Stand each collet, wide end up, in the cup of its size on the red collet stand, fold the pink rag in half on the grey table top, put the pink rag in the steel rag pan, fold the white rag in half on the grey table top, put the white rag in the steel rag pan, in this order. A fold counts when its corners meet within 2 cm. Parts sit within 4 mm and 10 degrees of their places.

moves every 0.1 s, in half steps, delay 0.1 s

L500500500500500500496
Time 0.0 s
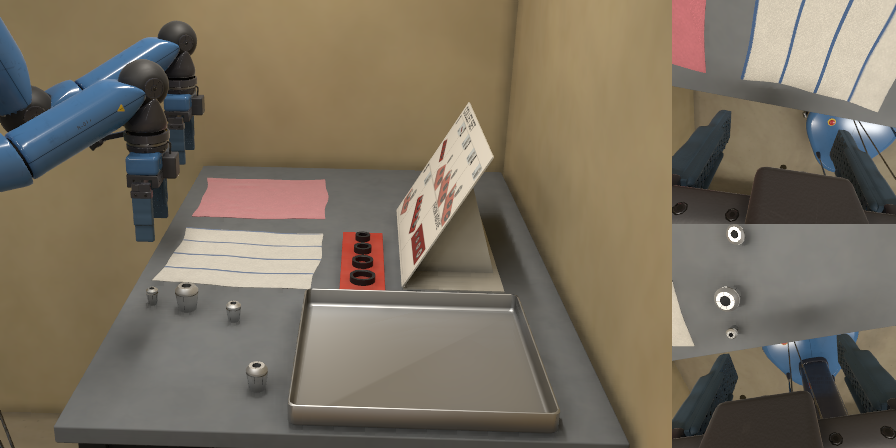C521 R429633578500600500498500400094e368596531 L425633678500600500498500400094e364600633

R505500489500500498500 L499502485503500495500
R515498473503500497500 L500504465507500487489
R525498448503500497500 L499506436507500489500
R534500426 L495510408503500495480
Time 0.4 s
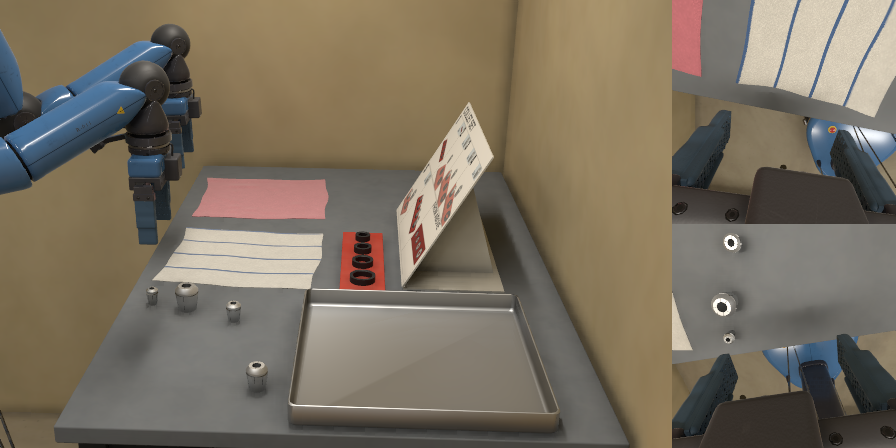C521 R431633574501600501498501400094e368596530 L425634673506600503498503400092e360601630

R540500417500500498500 L494514389499500498500
R542500418500500498500 L495516384498500500492
R534500434 L495516384496500499500
R523500454498500500500 L493516385496500501492
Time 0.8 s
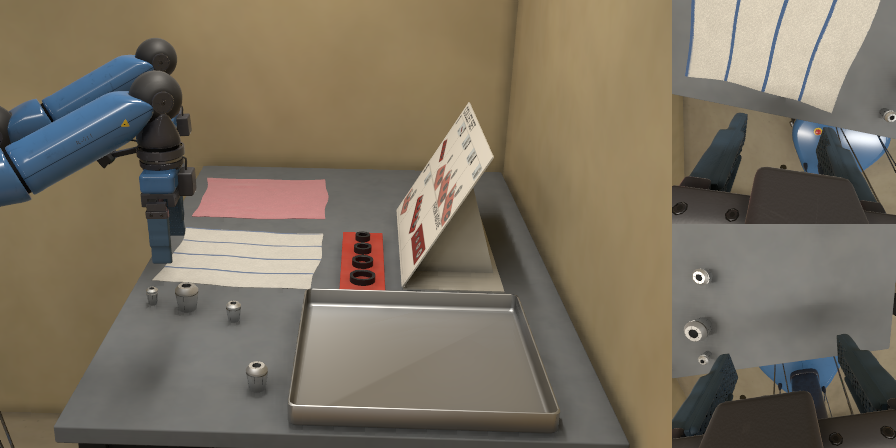C521 R440633556503600502498502400094e369597523 L424637648507600504498504400066e351605620

R512498474 L491516385495500503500
L491516385495500505492
L492516387497500505500
R500500500 L493514391497500505497
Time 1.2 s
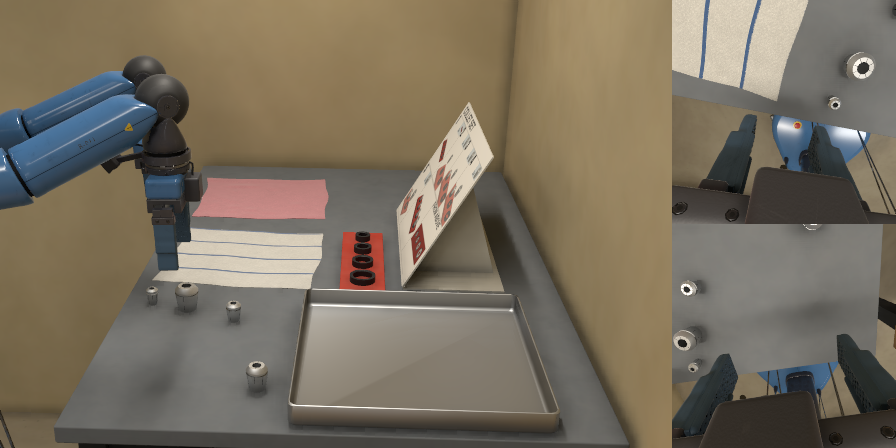C521 R443633552503600501498501400094e371597521 L422641623505600501498502400050e344606614

L495512410
L496510437497500503500
L498506465
L499500487
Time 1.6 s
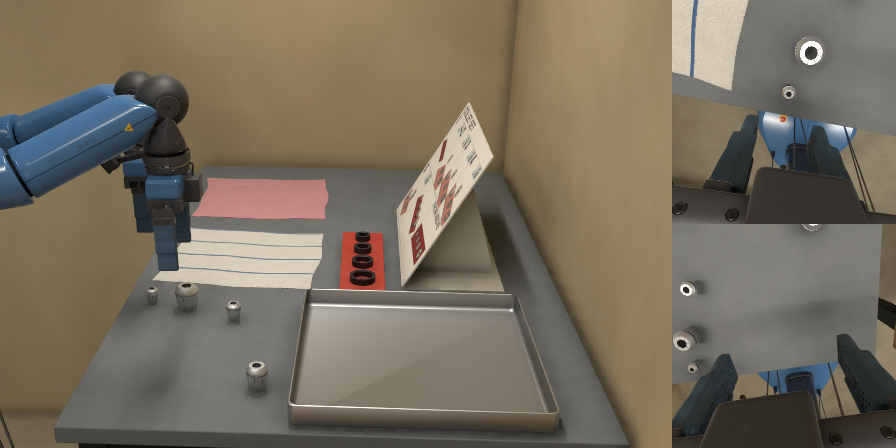C521 R443633551503600501498501400094e371597521 L421643605502600501498501400047e343606613

hold
hold
L500500500
R498504500 L500506498
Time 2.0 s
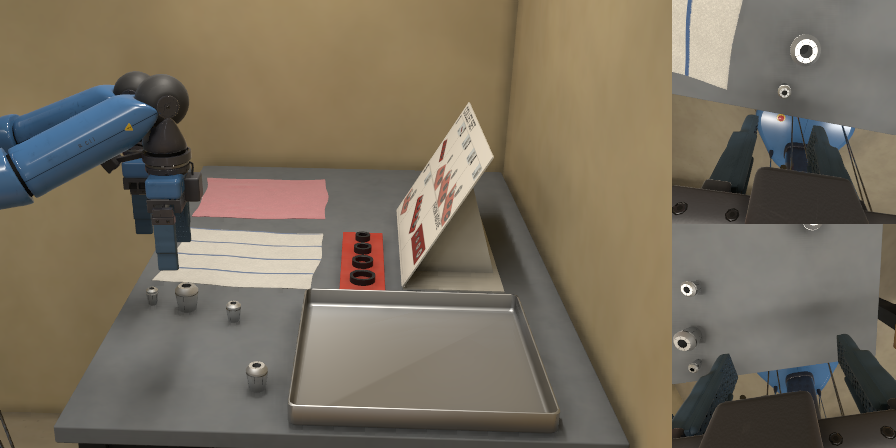C521 R443633552503600501498501400094e371597521 L421643605502600500498500400047e344606612

R498518500e502518500 L500518500e502518500
R500534500e502536500 L500534500e502536500
R500546500e502542500 L500546500e502544500
R502552500e500542500 L500550500e500540500
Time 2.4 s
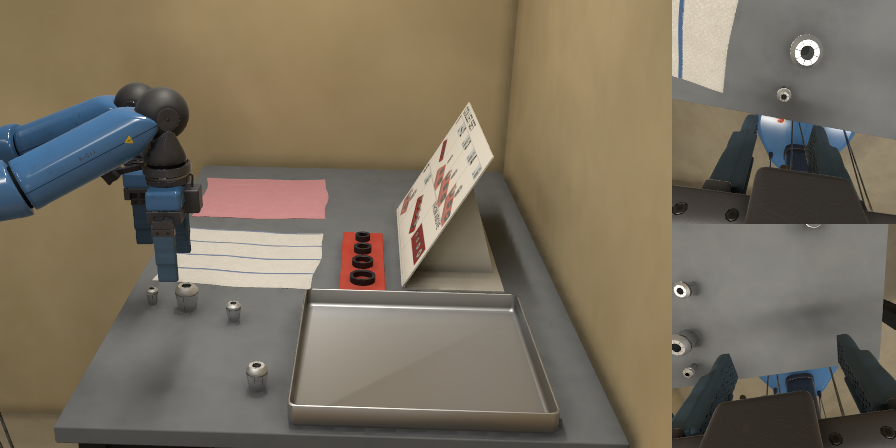C521 R442639552503600501498501400094e370601521 L421649605502600500498500400047e343610612

R500546500e500540500 L500546500e500540500
R498538500e500540500 L500538500e502540500
R498536500500500500500e502540500 L498536500e502540500
R498528500e504538501 L498528500e504540499
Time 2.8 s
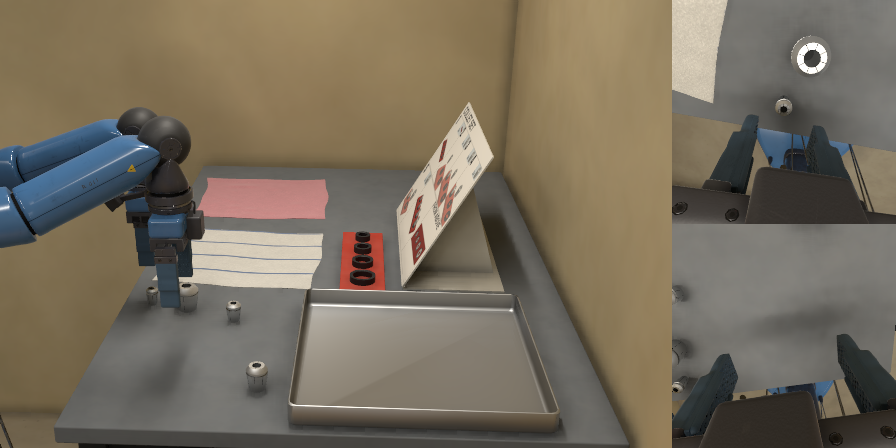C521 R443649552503600501498501400094e370611521 L421659605502600500498500400047e343619612

R500512500e504524501 Le504524499
hold
L500500500
hold
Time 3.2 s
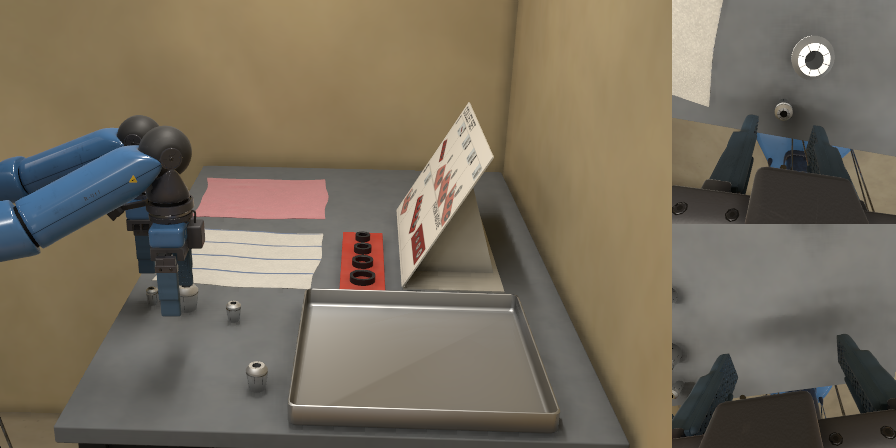C521 R443651552503600501498501400094e371616521 L421661605502600500498500400047e344625612

hold
L500518500500500502500
L500538500501500504500
L498550501
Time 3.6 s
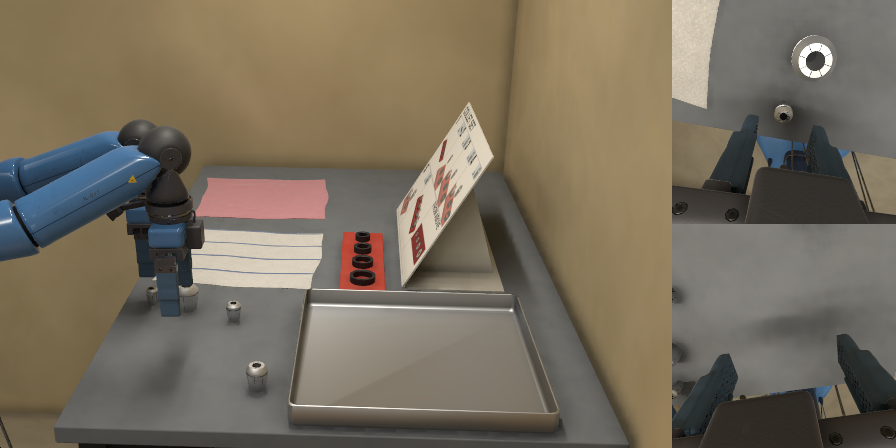C521 R442651552503600501498501400094e371616521 L421665605501600500498500400047e343625612

L498554500500500502465
L498546500
L498532500
L498516500
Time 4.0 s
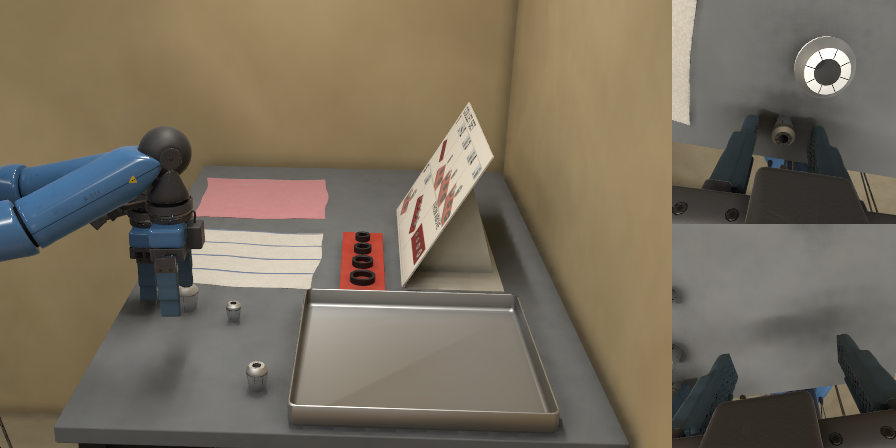C521 R443652552503600501498501400094e371616521 L421675605499600500498500400047e342625612

L500504500
hold
L500500500500500500489
hold
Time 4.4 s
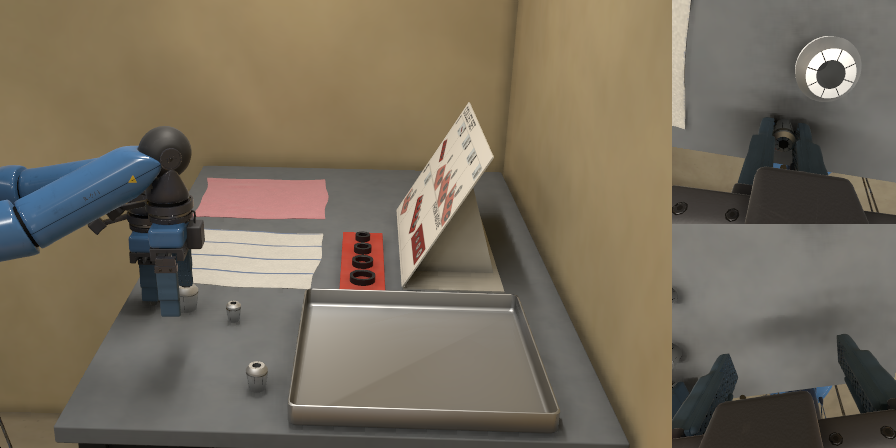C521 R443652552503600501498501400094e371616521 L421677605499600500498500400019e342625613

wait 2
R489500485501500496500 L500474500
R478500470504500493500 L501448504500500498500
R464500452504500491500 L505426524501500494500
R453498439502500490500 L509418547500500492500
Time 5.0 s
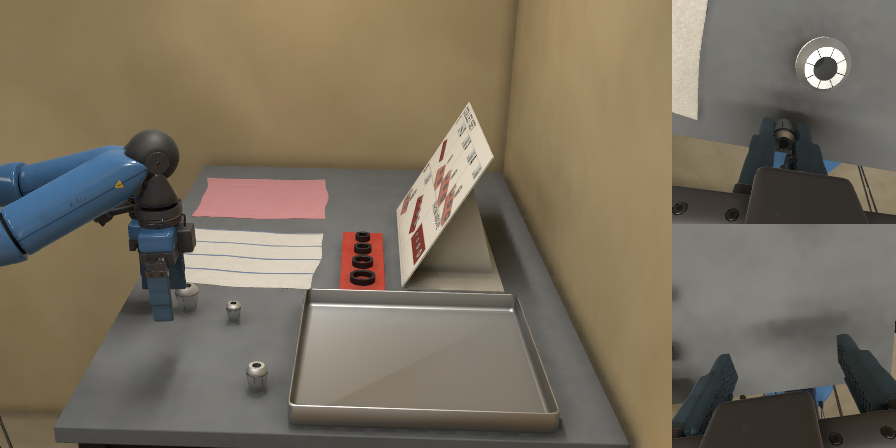C521 R440652547506600503498503400094e367618518 L421669606501600500498500400019e342625613

R450498435500500492500 L516442580499500494500
R455500440 L521476608503500497500
R466502455499500498500 L524494621504500501500
R478502470 L524500623
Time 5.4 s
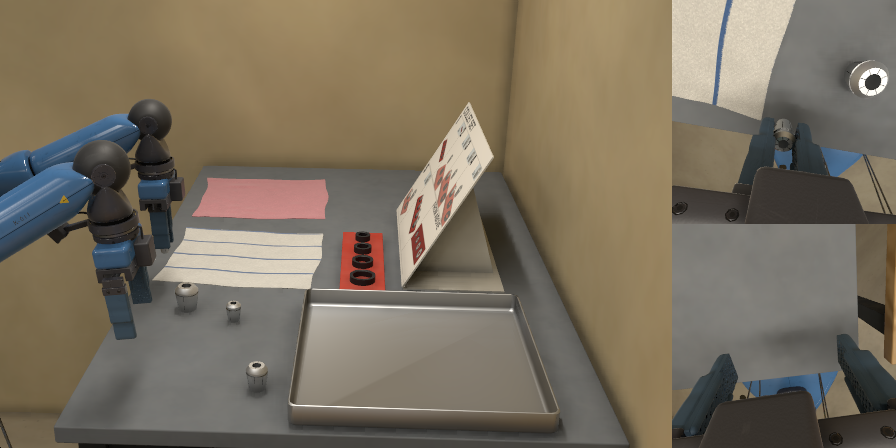C521 R429651533512599504499504400094e353623511 L425658625505600500498500400019e346624614

R489500485 L524500623501500502500
R497500495500500500500 L522500621501500504500
L522500621501500504500
L522500621501500504500
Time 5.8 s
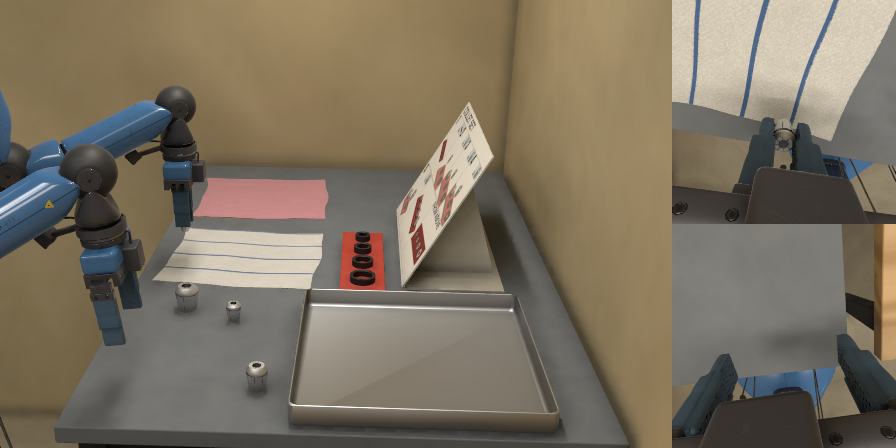C521 R427651530512599504499504400094e348624509 L430658652502600500498500400019e356622621

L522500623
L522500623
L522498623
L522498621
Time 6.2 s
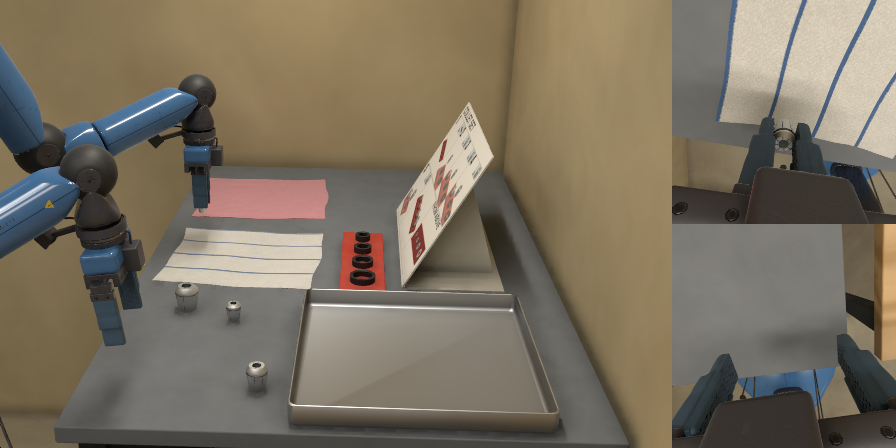C521 R427652530512599503499504400094e348624509 L434659679500600500498500400019e368617634

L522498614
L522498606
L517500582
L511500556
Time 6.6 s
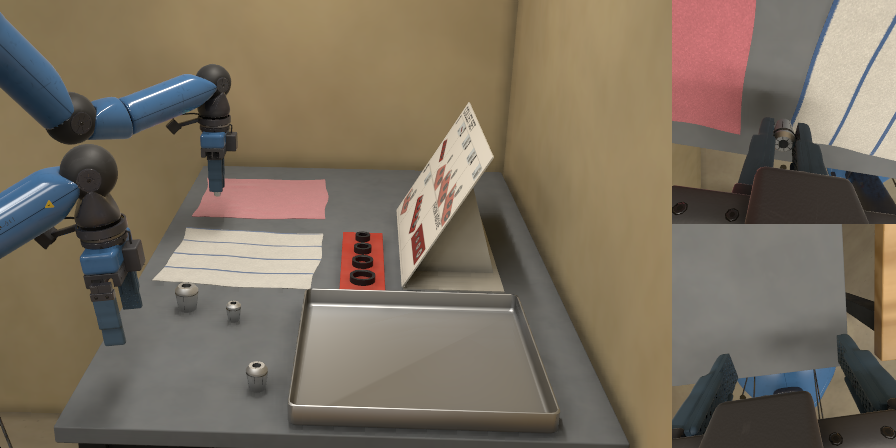C521 R427652530512599503499504400094e348624509 L439658704500600500498500400019e378606649

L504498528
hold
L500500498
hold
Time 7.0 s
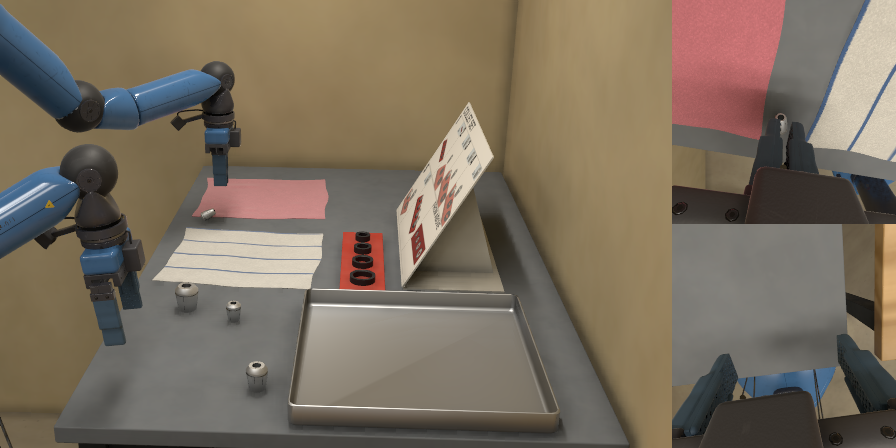C521 R427652530512599503499504400094e348624509 L440658709500600500498500400009e381602654

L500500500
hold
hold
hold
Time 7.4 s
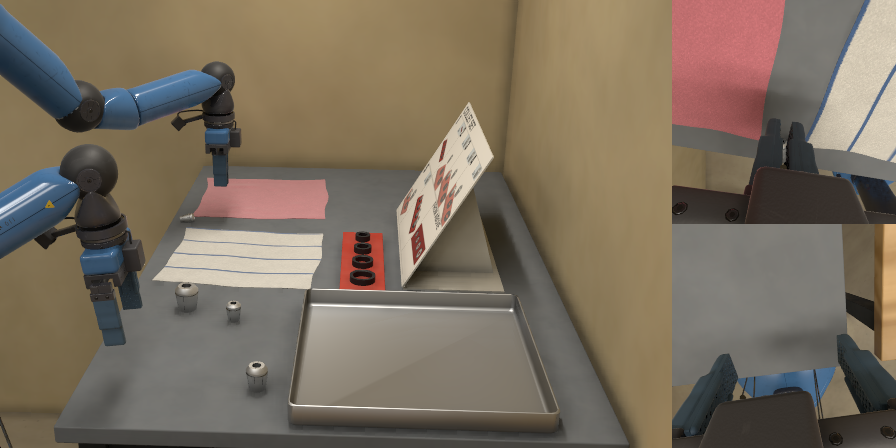C521 R427652530512599503499504400094e348624509 L440658709500600500498500400009e381602654

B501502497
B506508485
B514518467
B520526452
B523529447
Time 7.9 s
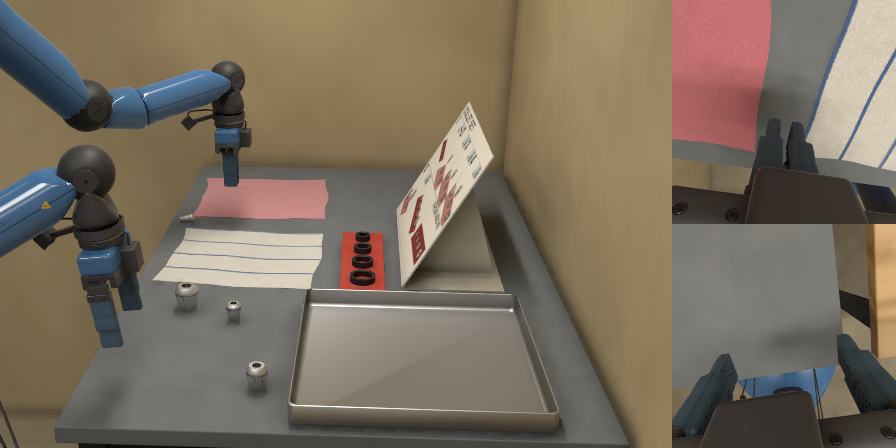C521 R427651528513599503493504400094e349624511 L449657705501600501493501400009e389602655

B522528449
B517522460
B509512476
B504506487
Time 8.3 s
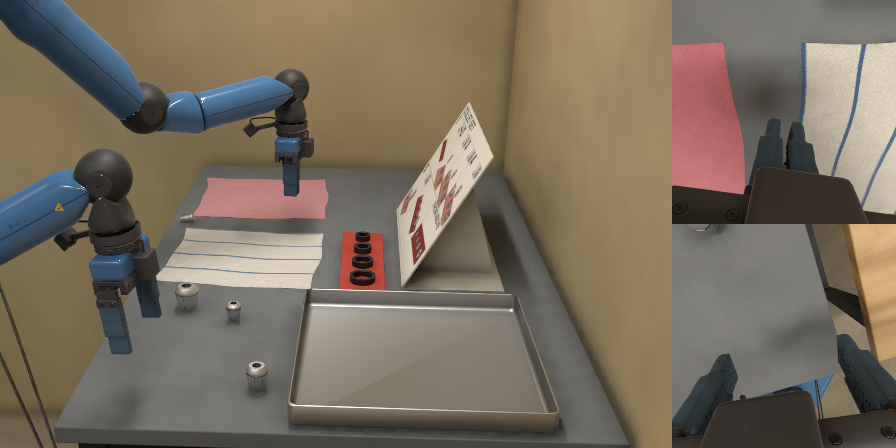C521 R433652524512599501479503402094e351624518 L482660696500600500478500402009e412602654

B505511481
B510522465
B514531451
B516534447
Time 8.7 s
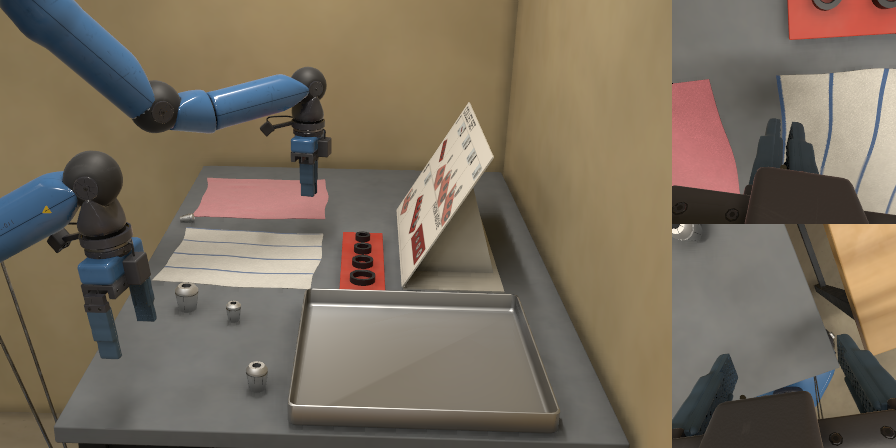C521 R431651520513599500472504404094e351624522 L492656688501600501471501404009e422602653

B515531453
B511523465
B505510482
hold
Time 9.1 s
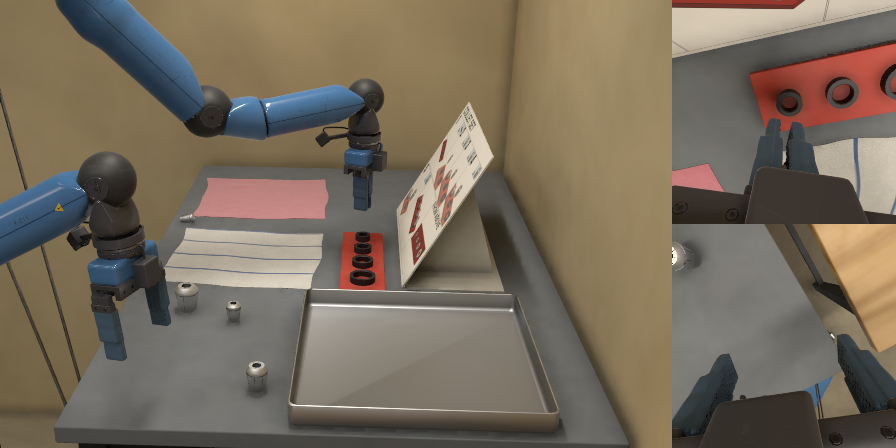C521 R435652519512599498458503409094e353624531 L519660677500600500458500409009e441602650

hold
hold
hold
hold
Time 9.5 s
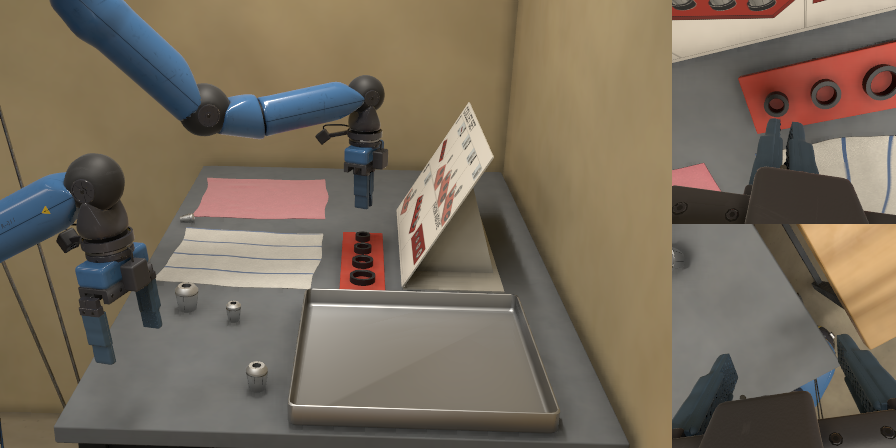C521 R432651517513599498458504410094e352624530 L517657674501600500457501410009e442602649

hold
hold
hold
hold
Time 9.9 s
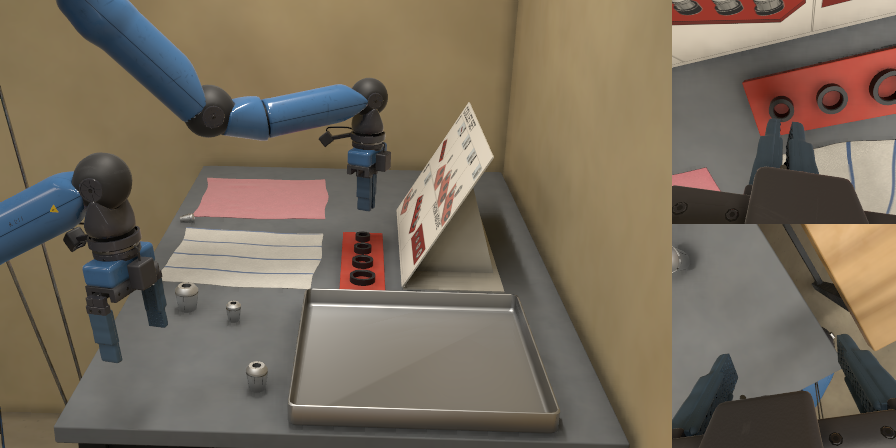C521 R434652518512599498458503409094e353624531 L519659675500600500457500410009e442602650

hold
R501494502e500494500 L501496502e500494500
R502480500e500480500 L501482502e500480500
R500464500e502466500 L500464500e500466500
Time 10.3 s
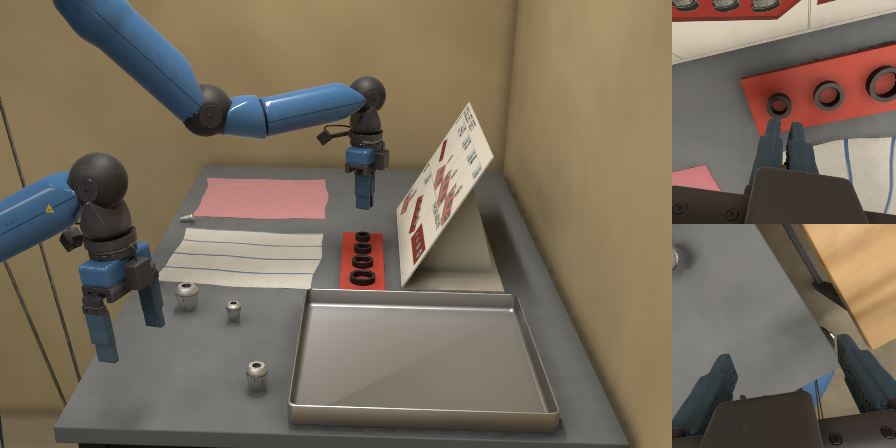C521 R433651517513599498458504410094e353623530 L518658675501600500457500410009e442601649

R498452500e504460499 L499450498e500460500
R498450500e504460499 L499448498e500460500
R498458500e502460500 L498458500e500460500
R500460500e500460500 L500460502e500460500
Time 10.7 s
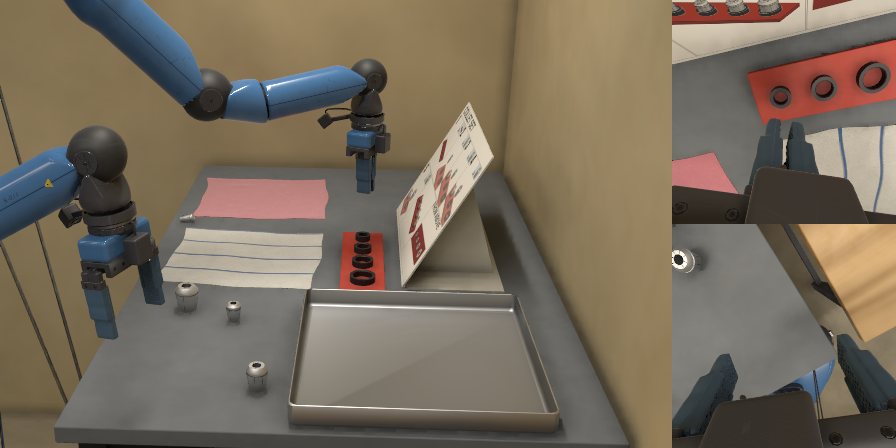C521 R433641517513599498458504409094e353615530 L518648675501600500457500410009e442593650

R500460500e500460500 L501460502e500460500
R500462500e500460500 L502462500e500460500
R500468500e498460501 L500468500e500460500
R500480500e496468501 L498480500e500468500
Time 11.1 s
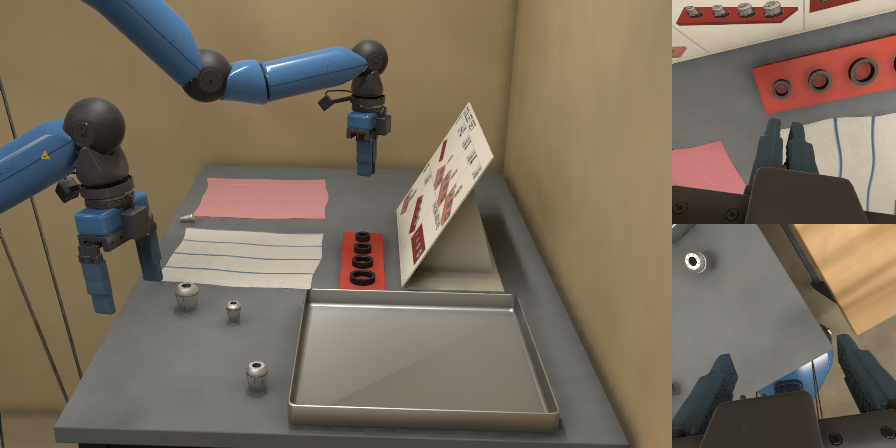C521 R433632517513599498458504409094e353606530 L518639675501600500457500410009e442584650

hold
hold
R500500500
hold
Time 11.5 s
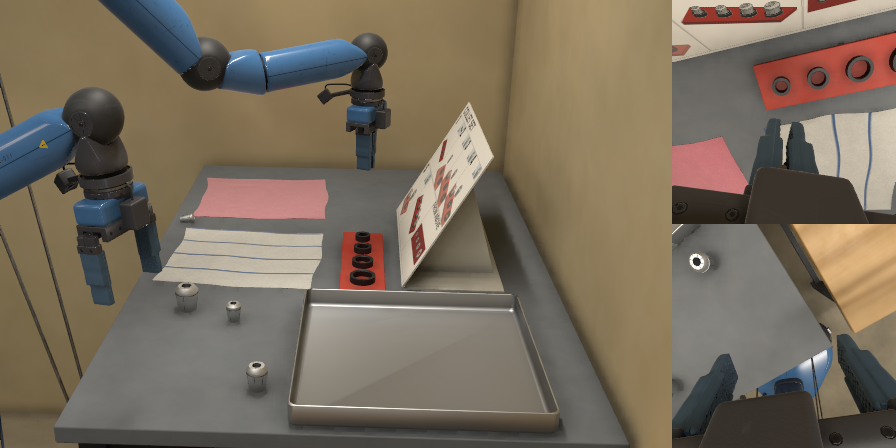C521 R433630517512599498458504410094e353602530 L518637675500600500457500410009e442580650

hold
L478506507501496504505
L453514515502492509500
L428522526503488513500
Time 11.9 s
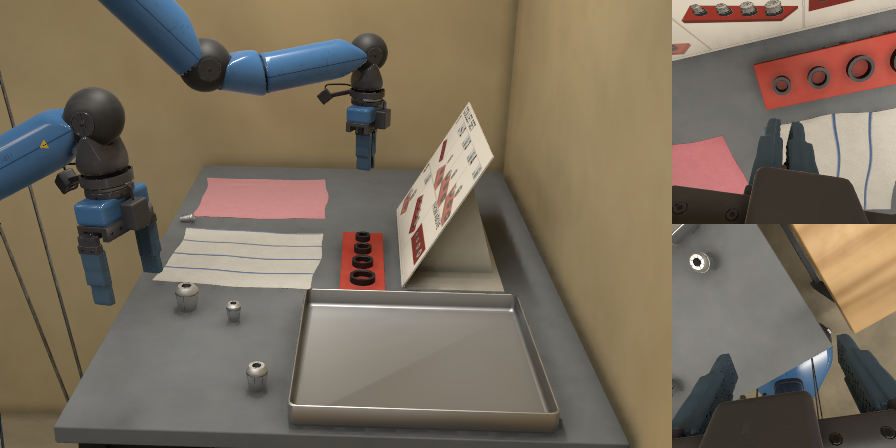C521 R433630517512599498458504410094e353602530 L516638676499600500458500409009e441581650

L409530536502486517505
L398534539502484519500
L394536540503482521503
L392536540505482522500
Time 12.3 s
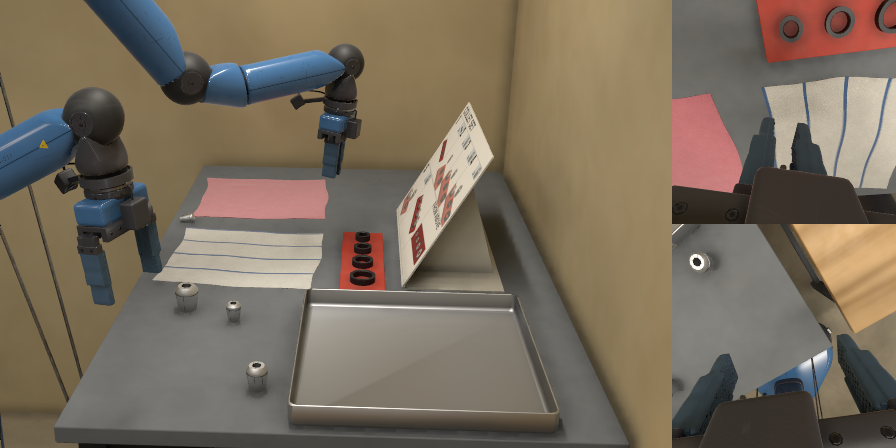C521 R433630517513599498458504409094e353602530 L497644683487599501468497405019e431588650

L392534538505482522504
L390534537503482521500
L392534540503482521504
L392536540503482521500
